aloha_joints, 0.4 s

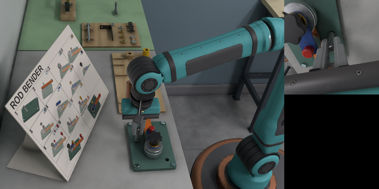R joints -25 -4 108 0 76 101, 554 235 66, 0 0 -100, 97 25 0, 11. Camera 517 1015 899, 4 -75 -66, -99 -12 9
[-0.445, -0.075, 1.883, 0.001, 1.330, 1.762, 0.10]

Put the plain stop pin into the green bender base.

[-0.445, -0.073, 1.896, 0.001, 1.314, 1.761, 0.00]
